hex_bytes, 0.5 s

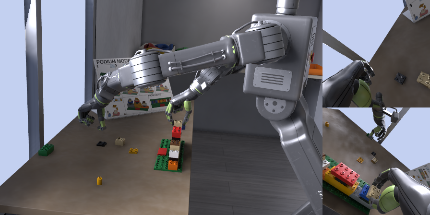R 96 450 1402, -2 100 -1, -100 -2 7, 26, tips 15 26 124, 24 67 125, 6 67 125, -10 43 56, -22 42 51. L -222 470 1314, 0 100 1, 80 1 -60, 28, tips 16 -17 107, 16 -77 108, 6 -43 74, -10 -41 66, -21 -39 60. Base. Camera 1293, 2 27 96, 100 -6 0

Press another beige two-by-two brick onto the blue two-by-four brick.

7E485772D8008008008C67F56E182F8098BE8168058CC81B8027E38367FB7FA8268008047FC800800800B4B800800800800800800800800800800800800800800800800800800
